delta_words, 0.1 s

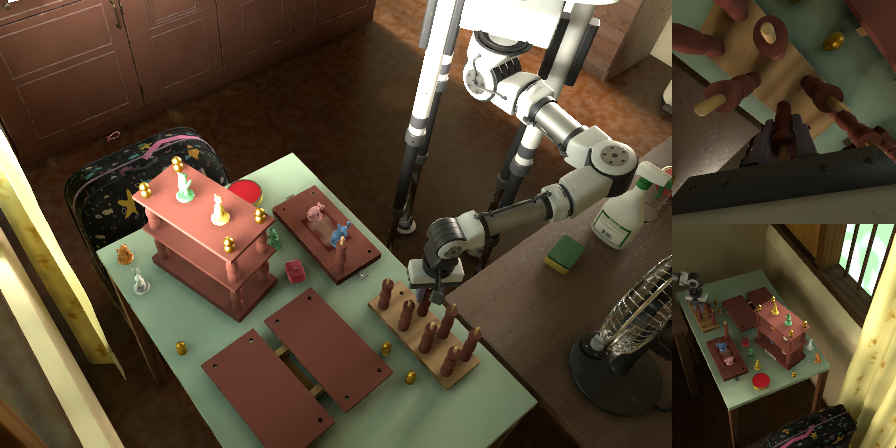R 270 1184 723, 0 100 0, -100 0 -9, 24. Base. Camera 1276, 4 79 61, 100 -5 0

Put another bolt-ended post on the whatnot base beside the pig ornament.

R left 3 up 31 away 3 ccw 2 close 24
